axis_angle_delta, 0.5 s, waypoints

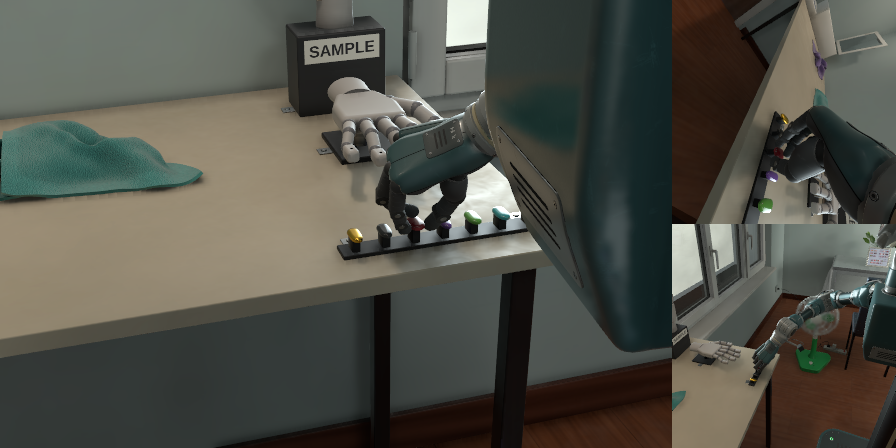R 503 58 34, 47 3 -88, 4 100 6, 9, tips 17 27 124, 21 56 126, 4 46 118, -9 33 67, -20 34 61. Base. Camera -444 301 534, 88 -15 -46, -17 -98 -2

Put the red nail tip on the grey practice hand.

position: 1.8 -0.7 3.8; rotation: 0.27 0.96 0.00 2.1; gripper: 0.0; thumb: 0.1 0.4 -0.1; index: 0.0 -0.5 -0.1; middle: 0.0 0.1 0.0; ring: -0.1 0.0 0.0; little: 0.1 0.0 0.0
base: 0.0 0.0 0.0
